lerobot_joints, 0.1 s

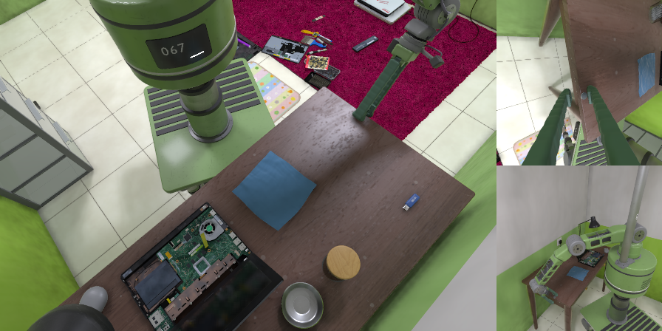R joints -71 92 51 -23 63 62, 356 492 3, 21 -47 -86, 35 -78 51, 44. Torso joints 186. Camera 807 23 803, -44 6 -89, 30 95 -9
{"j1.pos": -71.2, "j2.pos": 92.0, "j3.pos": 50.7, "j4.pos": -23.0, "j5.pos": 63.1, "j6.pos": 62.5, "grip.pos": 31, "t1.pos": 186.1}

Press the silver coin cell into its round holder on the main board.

{"j1.pos": -71.2, "j2.pos": 91.8, "j3.pos": 50.6, "j4.pos": -22.7, "j5.pos": 62.4, "j6.pos": 62.0, "grip.pos": 29, "t1.pos": 185.8}
